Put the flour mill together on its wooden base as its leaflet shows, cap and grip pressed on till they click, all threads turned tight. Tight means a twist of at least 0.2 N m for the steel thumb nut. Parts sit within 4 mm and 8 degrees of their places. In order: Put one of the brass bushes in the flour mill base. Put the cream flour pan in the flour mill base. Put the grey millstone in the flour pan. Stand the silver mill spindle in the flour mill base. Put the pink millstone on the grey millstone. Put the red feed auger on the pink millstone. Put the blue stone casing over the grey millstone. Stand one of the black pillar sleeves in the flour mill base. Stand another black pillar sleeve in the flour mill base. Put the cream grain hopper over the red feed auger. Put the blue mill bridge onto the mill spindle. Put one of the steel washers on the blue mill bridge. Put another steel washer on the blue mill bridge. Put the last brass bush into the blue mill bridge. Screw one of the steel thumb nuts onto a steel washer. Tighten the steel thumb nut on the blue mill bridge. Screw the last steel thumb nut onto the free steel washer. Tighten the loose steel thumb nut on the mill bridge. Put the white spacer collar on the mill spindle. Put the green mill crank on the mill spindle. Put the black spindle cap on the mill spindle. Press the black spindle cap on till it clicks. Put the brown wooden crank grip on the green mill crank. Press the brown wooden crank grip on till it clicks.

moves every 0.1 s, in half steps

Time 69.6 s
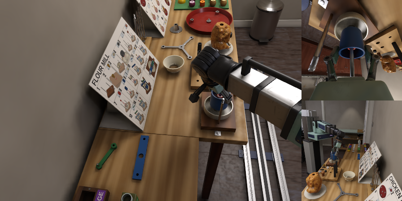C549 R546665391533592522444500583069e542611358

R501548498
R500534500
hold
hold
hold
R500500500500500500513
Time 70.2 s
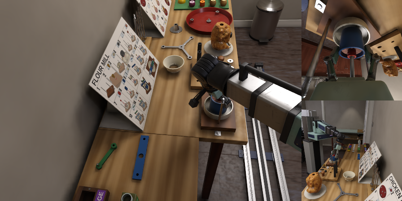C549 R546672391533592522444500583069e542616358

hold
hold
hold
R500496500
R500474500
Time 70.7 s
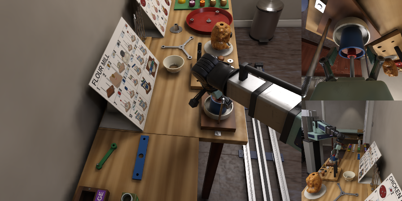C549 R546672391533592522444501583083e542616358

R500448500
R500414500
R499392502
R497378512497500503500
R495378526494500507500
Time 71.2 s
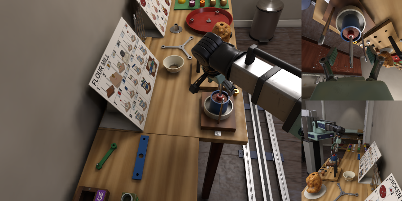C549 R546652392532592521444500583082e542601358

R492390554491500512500
R486408581490500514500
R481438607489500518500
R477464622489500518500
R477490629489500518500
